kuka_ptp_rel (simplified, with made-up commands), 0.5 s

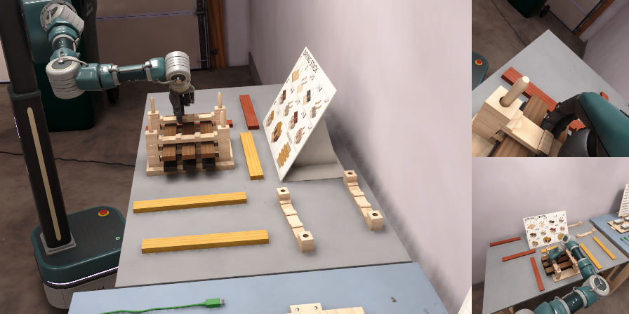R joints 129 111 -122 84 114 -93 -91, 297 -536 106, 2 0 -100, 36 93 1, 27, tips 15 25 124, 24 67 126, 6 67 126, -10 43 56, -22 41 51. Torso joints 664. Base. Camera -264 -2096 796, 39 80 -46, 89 -45 -5

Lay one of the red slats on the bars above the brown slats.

PTP_REL {A1 -0.77, A2 -1.29, A3 5.86, A4 3.84, A5 1.42, A6 -3.02, A7 6.94}
GRIP(46.8)
SET_thumb({thumb_x 0.0, thumb_y -8.7, thumb_z 0.0})
SET_index({index_x 0.0, index_y 10.3, index_z 0.1})
SET_middle({middle_x 0.0, middle_y 10.7, middle_z 0.1})
SET_ring({ring_x 0.2, ring_y -2.8, ring_z 6.9})
SET_little({little_x -0.1, little_y -1.0, little_z 4.1})
